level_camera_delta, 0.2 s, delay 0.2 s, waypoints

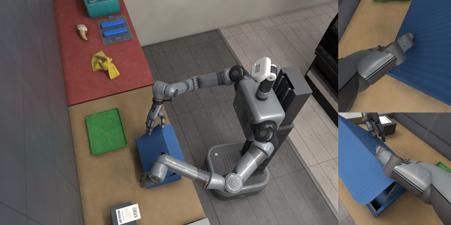R -73 1356 835, 33 94 -12, -71 17 -68, 50, tips 94 75 65, 33 142 98, 6 142 113, -19 117 116. L -93 1424 508, 36 93 -8, 89 -37 -29, 48, tips 94 -76 64, 33 -140 100, 6 -142 111, -20 -126 113. Base. Camera 2343, -2 83 56, 100 2 0

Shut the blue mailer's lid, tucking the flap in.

R501497500500500500501t500500500i500501499m500502496r500500500 L501501500499500500502t501502503i500499499m500500500r500500500 B500500500
